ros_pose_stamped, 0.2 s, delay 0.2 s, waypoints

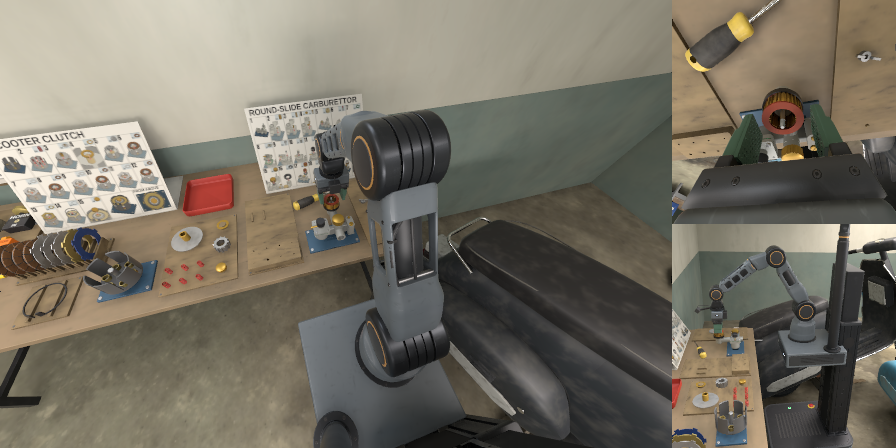R 510 8 104, 1 0 -100, -3 -100 0, 61. Base. Head -17 54. Camera 10 145 650, 57 -17 -80, -29 -96 0
pose: {position: {x: 0.5098, y: 0.0081, z: 0.1042}, orientation: {x: -1.000, y: 0.015, z: -0.003, w: 0.002}}
gripper: {position: 0.0608}
base: {forward: 0.0000, left: 0.0000, turn_left: 0.000}
head: {pan: -0.295, tilt: 0.935}

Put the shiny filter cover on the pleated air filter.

pose: {position: {x: 0.5150, y: -0.0195, z: 0.1271}, orientation: {x: -1.000, y: 0.015, z: -0.003, w: 0.002}}
gripper: {position: 0.0666}
